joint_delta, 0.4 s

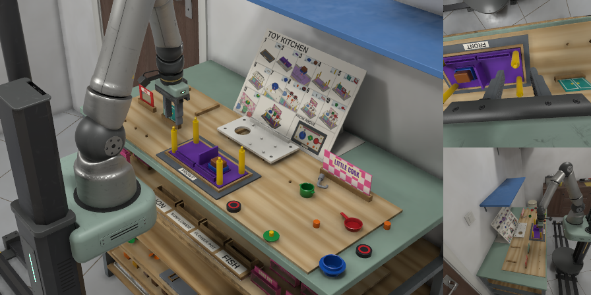R joints -3 20 29 129 -18 34 48, 374 183 144, 1 0 -100, 3 100 0, 44. Torso joints 549. Base. Camera -540 -1154 1094, 53 65 -55, 77 -64 0

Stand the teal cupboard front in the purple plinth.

R398538436400535556757500 B500500500
